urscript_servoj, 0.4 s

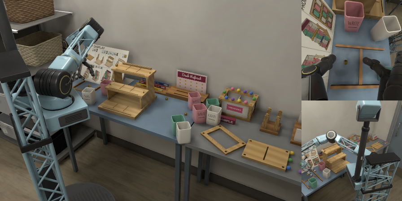R joints -41 74 54 72 -64 96 -108, 409 623 106, 16 -52 -84, -88 -46 12, 79, tips 0 -60 176, 30 124 157, 0 43 173, -30 124 157. Torso joints 599. Base. Camera -137 -1249 1020, 43 74 -52, 85 -52 -3
servoj([-0.7157, 1.2984, 0.9428, 1.2510, -1.1224, 1.6714, -1.8892])
rq_move(123)
set_thumb([0.000, -0.060, 0.176])
set_index([0.030, 0.124, 0.157])
set_middle([0.000, 0.043, 0.173])
set_ring([-0.030, 0.124, 0.157])
set_torso([0.599])
set_base([0.000, 0.000, 0.0000])

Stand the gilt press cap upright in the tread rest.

servoj([-0.7387, 1.3107, 0.9239, 1.2310, -1.1285, 1.6867, -1.8834])
rq_move(170)
set_thumb([0.000, -0.045, 0.170])
set_index([0.030, 0.125, 0.157])
set_middle([0.000, 0.027, 0.160])
set_base([0.000, 0.000, 0.0002])
